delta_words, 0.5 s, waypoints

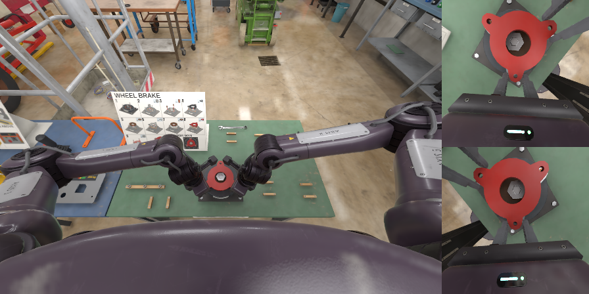R 61 612 205, -21 97 12, 50 0 86, 31. L -64 612 205, 21 97 12, 50 0 -87, 31. Base. Head 0 57. Camera 707, 0 84 54, 100 0 0

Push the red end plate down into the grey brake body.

R right 1 up 3 away 10 tipaway 0 close 31 L right 2 up 3 away 9 tipaway 0 close 31 B500500500
